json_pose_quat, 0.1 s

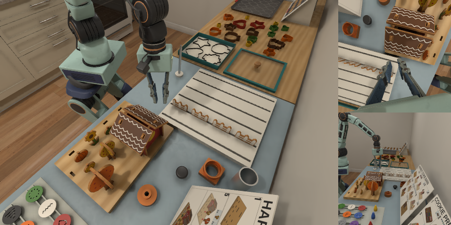R 395 -230 159, 7 -10 -99, -99 -13 -5, 22. Base. Camera 512 -628 609, -12 60 -79, 98 21 0
{"arm": {"position": [0.395, -0.230, 0.159], "rotation": [0.017, 0.749, -0.659, 0.059], "gripper": 0.022}, "base": [0.000, 0.000, 0.000]}

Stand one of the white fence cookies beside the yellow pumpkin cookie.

{"arm": {"position": [0.444, -0.233, 0.152], "rotation": [0.017, 0.799, -0.595, 0.082]}}
